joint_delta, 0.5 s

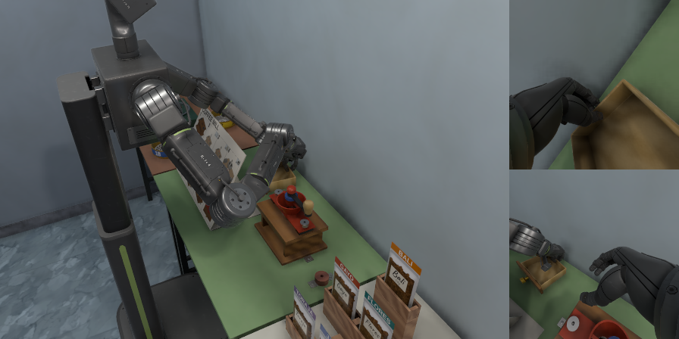R joints 20 49 -32 119 48 -60 43, 475 -152 264, -7 40 -91, 99 17 0, 41, tips 12 13 104, 20 66 106, 6 66 105, -8 34 55, -18 33 50. L joints 53 8 -97 48 21 -43 68, 594 62 38, 3 17 -98, -99 15 0, 0, tips 13 -33 105, 20 -46 105, 5 -46 106, -8 -33 50, -18 -33 45. Torso joints 857. Base. Camera -97 -1221 1058, 32 76 -57, 91 -42 -5

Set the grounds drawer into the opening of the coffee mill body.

R500500500500500500500501t500500500m500500500r500500500l500500500 L490483529473488426575499t502481492i498508497m499508496r500499498l500499498 B500500500
